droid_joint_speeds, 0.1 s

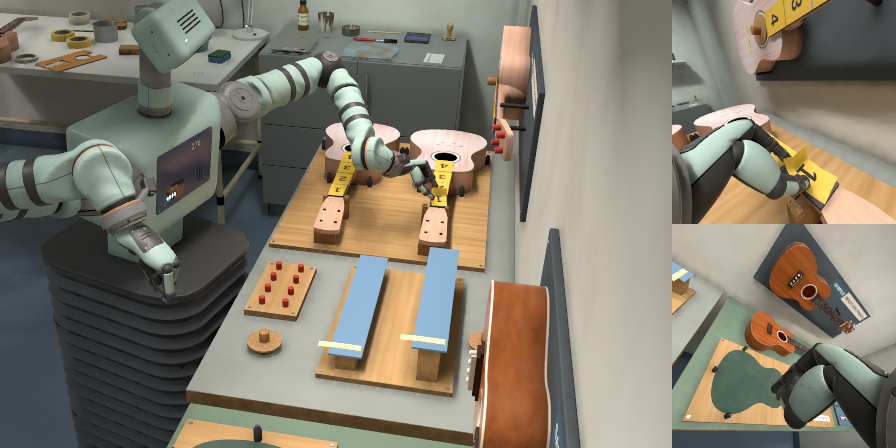R joints 107 124 -79 125 118 -87 67, 381 -433 287, 0 0 -100, 97 -25 0, 0, tips 17 37 67, 15 39 104, 5 37 62. L joints 54 93 -68 124 53 -100 -168, 488 457 88, 65 6 -76, -8 -99 -15, 14, tips 17 -14 105, 14 -44 105, 5 -38 54. Torso joints 237. Base. Camera 1005 -1164 934, -38 79 -49, 90 44 2

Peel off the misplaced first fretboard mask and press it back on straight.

[0.00, 0.01, 0.00, 0.00, 0.00, 0.00, 0.00, 1.00, 0.000, 0.000, 0.000, 0.000, 0.000, 0.000, 0.000, 0.000, 0.000, 0.30, -0.21, 0.10, -0.30, 1.06, -0.59, 0.02, 0.83, 0.000, 0.000, 0.000, 0.000, 0.000, 0.000, 0.000, 0.000, 0.000, 0.000, 0.000, 0.000, 0.00]
